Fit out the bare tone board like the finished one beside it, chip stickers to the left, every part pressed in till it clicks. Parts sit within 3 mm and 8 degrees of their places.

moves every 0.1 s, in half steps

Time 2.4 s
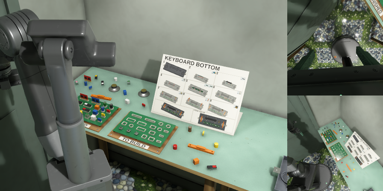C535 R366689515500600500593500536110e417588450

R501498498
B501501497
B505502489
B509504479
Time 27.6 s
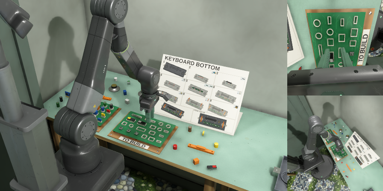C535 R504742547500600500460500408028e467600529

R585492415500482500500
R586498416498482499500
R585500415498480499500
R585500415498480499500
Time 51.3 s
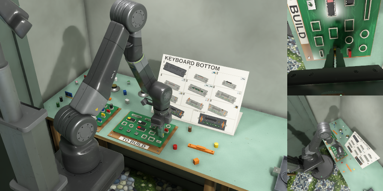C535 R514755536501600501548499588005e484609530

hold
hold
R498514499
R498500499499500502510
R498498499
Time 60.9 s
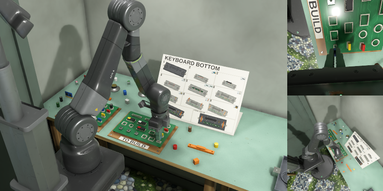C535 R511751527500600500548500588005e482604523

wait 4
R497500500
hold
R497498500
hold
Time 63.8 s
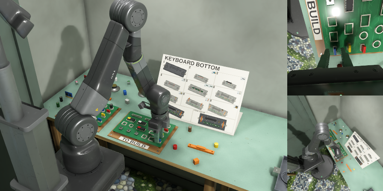C535 R510751527500600500548500587029e483606525

R469444529502506501500
R446444559505508504500
R429460579503510505500
R420482589503512505500
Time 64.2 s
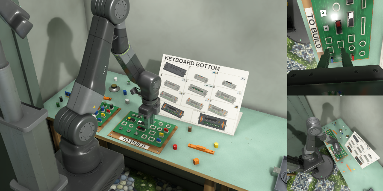C535 R498742541497600502554500584029e469598523

R416494594505512507500
R416498594506512508500
R416500594506514508500
R416502594506516508500
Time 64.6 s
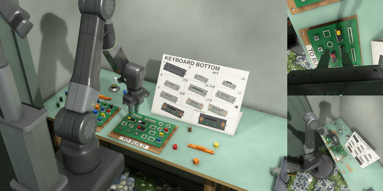C535 R480741561493600506562500578029e457598531

R416500594508516509500
R417500595508516509500
R417500595508516509500
R417500595509516508500
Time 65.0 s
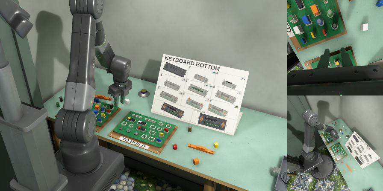C535 R462741582488599512571500570029e447600538

R417500595509518508500
R417500595509518508500
R419500597509516508500
R419498597509516505500
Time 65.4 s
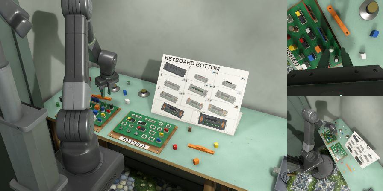C535 R444741602485597519579500561029e437604545

R419498597509516505500
R417498595510516506500
R420500595510516506500
R420500595509516505500
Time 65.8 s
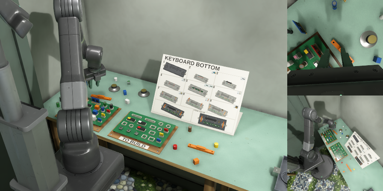C535 R426741623485595527586499551029e427610552

R420498595509514505500
R422498594509514505500
R422500594509514505500
R421504591507512504500
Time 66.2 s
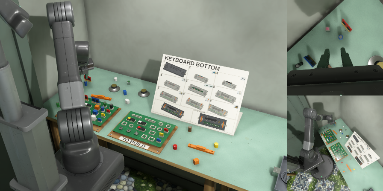C535 R408741644485593533591500541029e417618559

R428516583507510504500
R439528574507508504500
R462534547506506502500
R484530521
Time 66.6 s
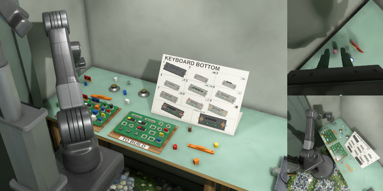C535 R397748657485592537593500536029e409630567

R496516505503502500500
R500504500
hold
hold
hold
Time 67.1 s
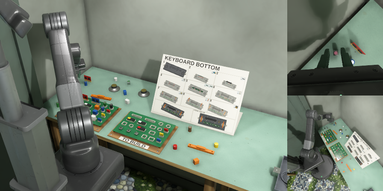C535 R397749658486591538593500536029e408632568

hold
R504498495
hold
hold
hold
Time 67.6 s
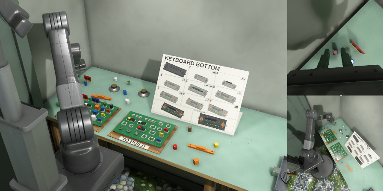C535 R397749658486591538593500536029e408632568

R501510496
R501524496
R501532496
R501530496
